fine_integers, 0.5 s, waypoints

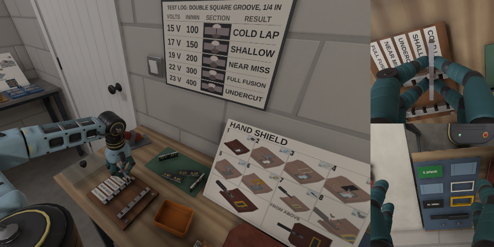R 275 -386 1116, 0 0 -100, 0 100 0, 112, tips 19 -66 131, 19 66 131, -19 66 131, -19 -66 131. L 325 546 889, 1 8 -100, 98 -17 -1, 1, tips 19 7 131, 19 -10 131, -19 -10 131, -19 8 131. Base. Head 40 33. Camera 119 58 1410, 64 54 -55, 64 -77 0
27462,-38552,111587,12,-31393,9,11170,1859,-6584,13116,1857,6569,13122,-1857,6569,13122,-1857,-6568,13122,32519,54551,88947,-23621,-19795,-882,92,1864,728,13075,1857,-984,13081,-1857,-955,13093,-1857,764,13083,0,0,0,6974,5759

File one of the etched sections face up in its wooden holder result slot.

27475,-38560,111575,14,-31405,-11,11170,1859,-6583,13117,1857,6567,13123,-1857,6567,13123,-1857,-6567,13123,33937,47341,88139,-20779,-22498,-1092,0,1864,-293,12607,1857,641,12324,-1857,688,12291,-1857,-690,12308,-2,3,1,6968,5761
